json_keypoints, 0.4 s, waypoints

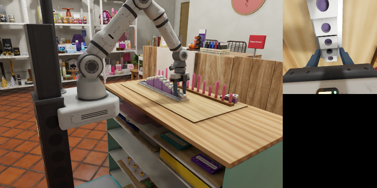R 553 -130 52, 0 -10 -100, 100 -4 0, 56. Base. Camera -263 -933 409, 53 79 -31, 83 -55 1
{"arm": {"points": [553.7, -117.7, 170.9, 515.5, -127.9, 51.5, 591.1, -131.3, 51.6]}, "base": [0.0, 0.0, 0.000]}

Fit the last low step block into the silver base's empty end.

{"arm": {"points": [573.3, -129.1, 287.7, 536.4, -137.8, 167.8, 610.1, -120.4, 167.7]}}
